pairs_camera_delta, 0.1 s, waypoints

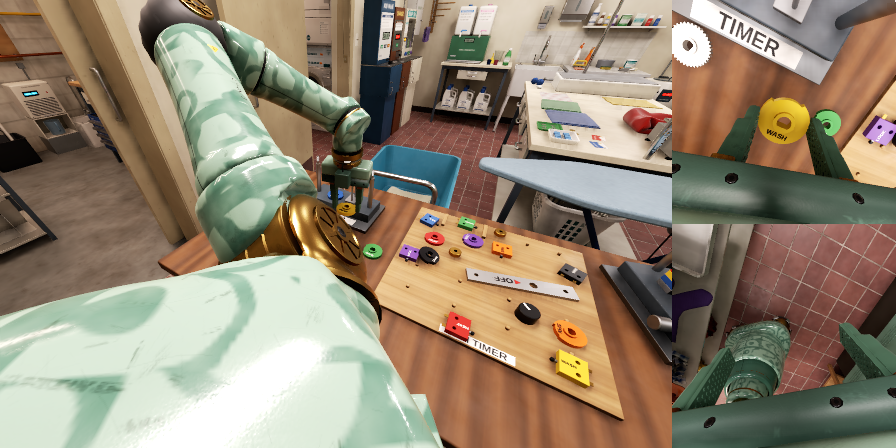R 389 437 -66, 0 78 62, 12 62 -78, 110. L 27 -50 648, 2 75 66, 95 19 -25, 50. Base. Head 83 38. Camera 476, 0 -78 -62

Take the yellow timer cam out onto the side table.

R: position x=+0 y=+0 z=+0 | L: position x=+3 y=+81 z=+37 rotation rx=+1.0 ry=+0.2 rz=-1.1 grip=-3 | base forward=+0 left=+0 turn_left=+0.0 | head pan=-1.0 tilt=+0.1
